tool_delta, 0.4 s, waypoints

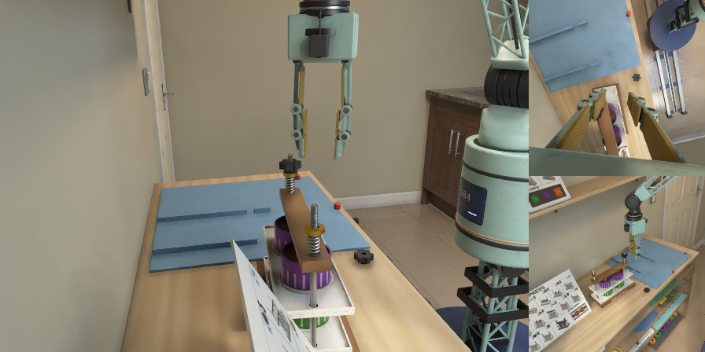R 105 217 826, -1 100 -1, 97 1 -26, 56. Camera 486, -1 32 95, 100 3 0

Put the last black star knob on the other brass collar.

R532573640500501448501
